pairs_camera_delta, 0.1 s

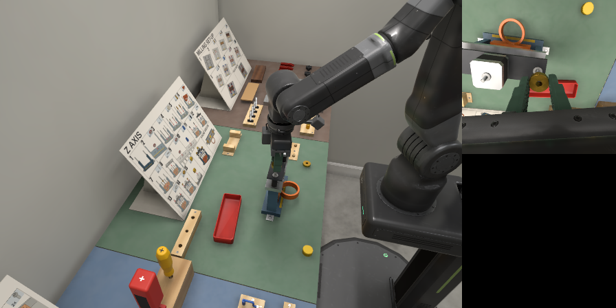R 125 25 849, 2 75 67, -5 67 -74, 27. Base. Camera 811, -2 -74 -67

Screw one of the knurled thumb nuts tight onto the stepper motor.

position x=+0 y=+4 z=+7 rotation rx=+0.2 ry=+0.0 rz=+0.0 grip=-27 | base forward=+0 left=+0 turn_left=+0.0
